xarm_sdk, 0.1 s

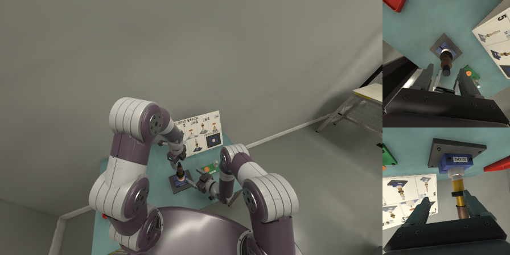R 367 71 128, 47 79 -38, -86 51 1, 80. L 368 155 250, 0 0 -100, 92 -38 0, 60. Base. Camera 23 16 885, 70 13 -70, 19 -98 0
right.set_servo_cartesian([366.5, 71.2, 128.5, 178.7, 67.5, -122.1])
right.set_gripper_position(723)
left.set_servo_cartesian([367.7, 154.8, 250.4, 179.8, 0.0, 67.4])
left.set_gripper_position(543)
base.move(0.0, 0.0, 0.0)

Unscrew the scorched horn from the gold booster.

right.set_servo_cartesian([348.9, 91.5, 130.5, 179.0, 73.5, -116.9])
left.set_servo_cartesian([367.5, 155.0, 250.7, 179.5, -0.3, 44.4])
base.move(0.1, 0.2, 0.0)
